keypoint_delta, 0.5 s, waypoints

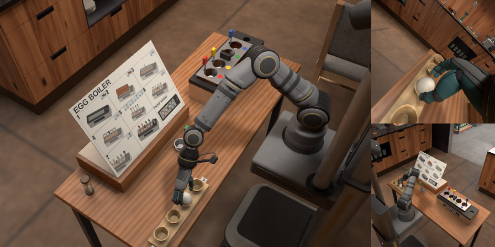R -6 1110 616, 11 99 -8, -54 0 -84, 51, tips 13 8 104, 18 71 105, 4 71 105. Base. Camera 1180, 0 77 64, 100 1 0

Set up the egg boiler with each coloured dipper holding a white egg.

R499516500487499477517500524t500513499i499489499m500492500 B501500500
